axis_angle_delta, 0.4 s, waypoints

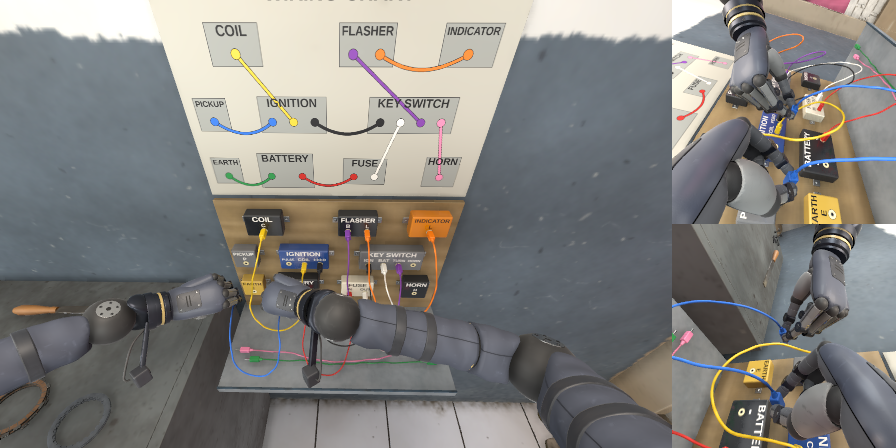R 515 112 221, 65 6 -75, 13 97 19, 0, tips 14 36 124, 16 58 125, 7 44 63, -10 43 56, -22 42 51. L 519 229 219, 65 -22 -73, -9 93 -36, 1, tips 12 -34 124, 17 -55 125, 7 -45 63, -10 -43 56, -22 -41 51. Base. Head 0 39. Camera 136 0 741, 78 -1 -62, -1 -100 0

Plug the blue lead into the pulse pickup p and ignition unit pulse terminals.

right position: 6.0 0.4 0.9; rotation: 0.10 -0.05 0.99 5.8; gripper: 0.0; thumb: 0.3 1.4 -0.4; index: 0.2 -1.1 -0.4; middle: 0.0 0.1 -0.1; ring: 0.0 -0.1 0.0; little: 0.0 0.0 0.0
left position: 5.8 0.1 0.9; rotation: -0.17 -0.18 -0.97 5.9; gripper: 0.0; thumb: 0.4 -1.0 -0.3; index: 0.0 0.8 -0.3; middle: 0.0 0.0 -0.1; ring: 0.0 0.0 0.0; little: 0.0 -0.1 0.0
base: 0.0 0.0 0.0
